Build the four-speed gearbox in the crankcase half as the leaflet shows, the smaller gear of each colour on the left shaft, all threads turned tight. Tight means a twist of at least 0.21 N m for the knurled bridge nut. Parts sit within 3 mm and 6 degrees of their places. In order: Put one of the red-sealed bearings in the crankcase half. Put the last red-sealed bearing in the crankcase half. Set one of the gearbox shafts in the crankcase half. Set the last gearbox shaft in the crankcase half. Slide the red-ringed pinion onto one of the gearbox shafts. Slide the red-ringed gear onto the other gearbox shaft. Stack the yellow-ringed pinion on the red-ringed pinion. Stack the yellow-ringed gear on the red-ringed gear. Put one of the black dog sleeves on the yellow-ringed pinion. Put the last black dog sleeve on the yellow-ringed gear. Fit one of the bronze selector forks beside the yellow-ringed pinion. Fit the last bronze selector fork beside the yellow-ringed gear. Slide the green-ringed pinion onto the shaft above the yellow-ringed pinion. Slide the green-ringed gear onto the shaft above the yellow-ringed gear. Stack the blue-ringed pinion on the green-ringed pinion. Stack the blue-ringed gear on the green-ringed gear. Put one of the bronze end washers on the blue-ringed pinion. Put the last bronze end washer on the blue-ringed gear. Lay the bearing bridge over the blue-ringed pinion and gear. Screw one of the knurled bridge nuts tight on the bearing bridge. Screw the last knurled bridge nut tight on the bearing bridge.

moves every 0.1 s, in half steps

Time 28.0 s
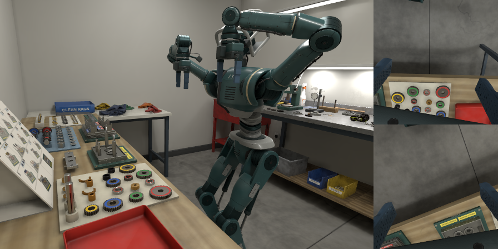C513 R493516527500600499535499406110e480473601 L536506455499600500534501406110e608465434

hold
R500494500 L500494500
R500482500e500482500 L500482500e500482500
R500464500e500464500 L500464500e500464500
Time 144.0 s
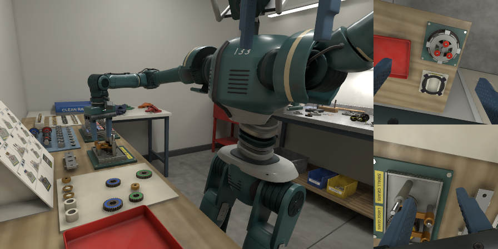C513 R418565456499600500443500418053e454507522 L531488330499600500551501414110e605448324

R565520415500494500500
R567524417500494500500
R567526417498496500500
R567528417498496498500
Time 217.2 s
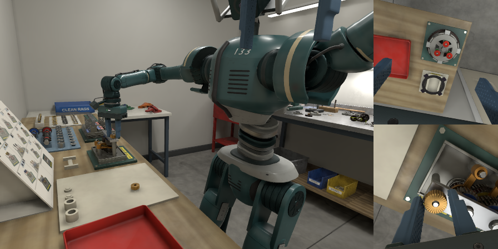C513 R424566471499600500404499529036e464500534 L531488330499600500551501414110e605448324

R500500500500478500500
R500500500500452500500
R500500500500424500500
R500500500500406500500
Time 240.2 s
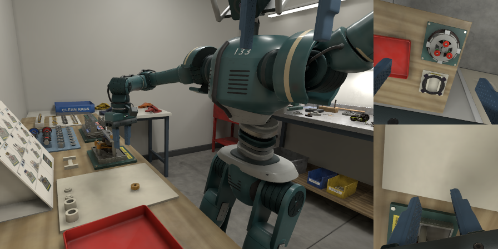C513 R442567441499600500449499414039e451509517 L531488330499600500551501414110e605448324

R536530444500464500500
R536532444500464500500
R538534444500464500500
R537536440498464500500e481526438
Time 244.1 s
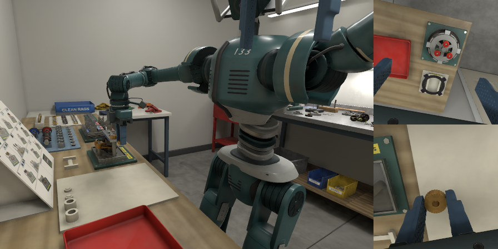C513 R437564449500600499564500423027e452504521 L531488330499600500551501414110e605448324

R445474588500466500500
R445478588502466500500
R443482588502466502500
R443484588500466502500
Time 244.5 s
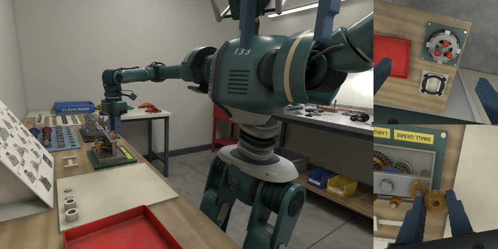C513 R425559468499600500581500441027e462499532 L531488330499600500551501414110e605448324

R445486588500466500500
R443488588500466500500
R443490590500468500500
R443494590502470502500
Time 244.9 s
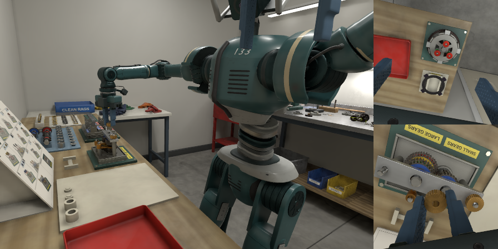C513 R413557488500600500592500462027e469496538 L531488330499600500551501414110e605448324

R447500584502474502500
R453506574500478502500
R466510552500484500500
R480514528502490500500
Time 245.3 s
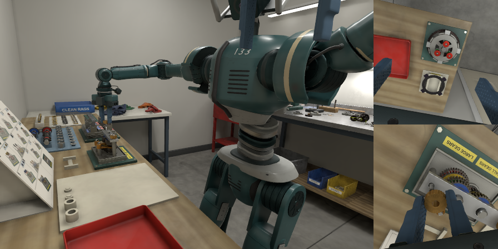C513 R405558502500600500597500475027e470495539 L531488330499600500551501414110e605448324

R492510510502494500500
hold
R500500500
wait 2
R500506500
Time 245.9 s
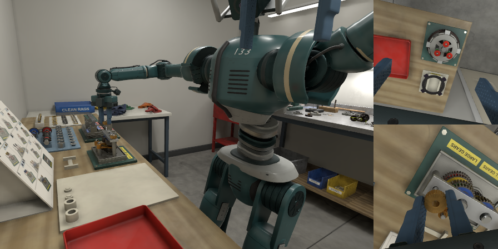C513 R404559503500600501597501477027e470496538 L531488330499600500551501414110e605448324

R500512500
R500514500
R500516500
R500516500
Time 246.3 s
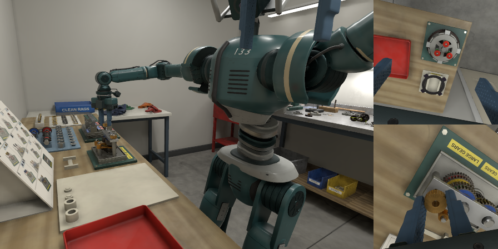C513 R404562502499600500597501477027e470496538 L531488330499600500551501414110e605448324

R500518500
R500516500
R500512500
R500506500
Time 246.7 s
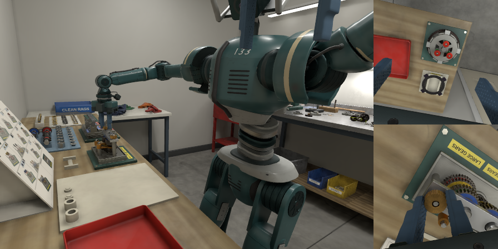C513 R404566502500600501597501477027e469496538 L531488330499600500551501414110e605448324

hold
hold
R500502502500524500500
R500502502500550500500
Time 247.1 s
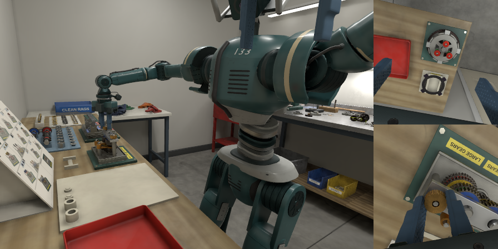C513 R404566502500600501594501466027e469496538 L531488330499600500551501414110e605448324

R500502502500578500500
R500502502500600500500
R500502500500610500500
R500502500500612500500
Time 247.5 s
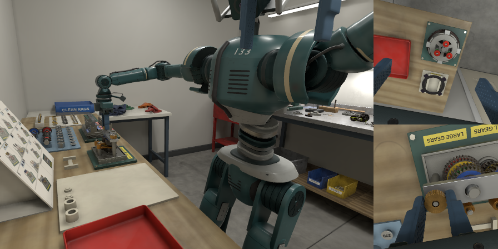C513 R404566502500600500548500412027e469496538 L531488330499600500551501414110e605448324

R500502500500612500500
R500502500500612500500
R500502500500612500500
R500502500500610500500
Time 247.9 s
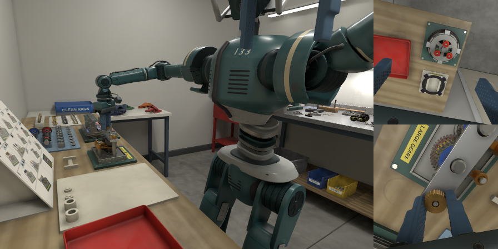C513 R404566502499600500469500405027e469496538 L531488330499600500551501414110e605448324

R500502500500610500500
R500502500500612500500
R500502500500612500500
R500502500500612500500
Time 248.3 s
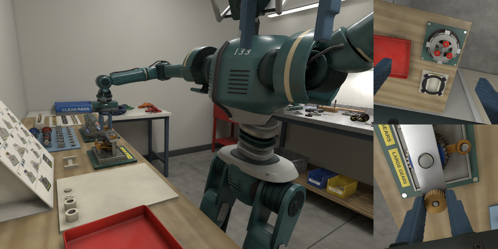C513 R404566502499600500409499458027e469496538 L531488330499600500551501414110e605448324

R500502500500612500500
R500502500500612500500
R500502500500612500500
R500502500500608500500
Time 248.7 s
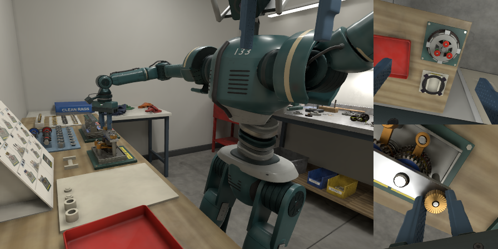C513 R404566502499600500407499537027e470496538 L531488330499600500551501414110e605448324

R500502500500590500500
R500502500500566500500
R500502500500536500500
hold
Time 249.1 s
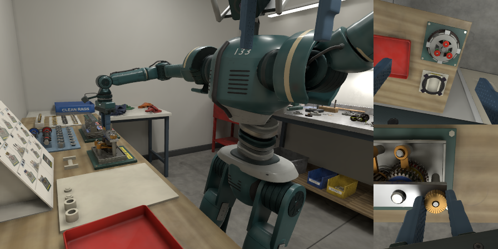C513 R404566502499600500429499571027e470496538 L531488330499600500551501414110e605448324

hold
R500502500500500500510
R500500500500498500508
R500500500500478500500
